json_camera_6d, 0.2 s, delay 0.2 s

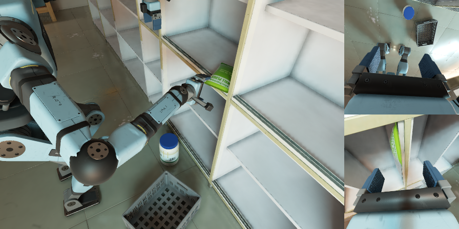R 129 -113 913, 62 -26 74, -22 85 48, 94. L -95 -442 1027, 1 71 70, 48 61 -63, 94. Camera 1453, -1 -71 -70
{"right": {"position": [0.129, -0.113, 0.913], "rotation": [0.752, 0.459, -0.473, -0.217, 0.850, 0.480], "gripper": 0.094}, "left": {"position": [-0.095, -0.442, 1.027], "rotation": [0.879, -0.342, 0.332, 0.476, 0.612, -0.631], "gripper": 0.094}}

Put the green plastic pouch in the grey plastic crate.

{"right": {"position": [0.147, -0.120, 0.933], "rotation": [0.751, 0.460, -0.473, -0.218, 0.850, 0.480], "gripper": 0.072}, "left": {"position": [-0.095, -0.442, 1.027], "rotation": [0.879, -0.341, 0.332, 0.476, 0.612, -0.631], "gripper": 0.094}}
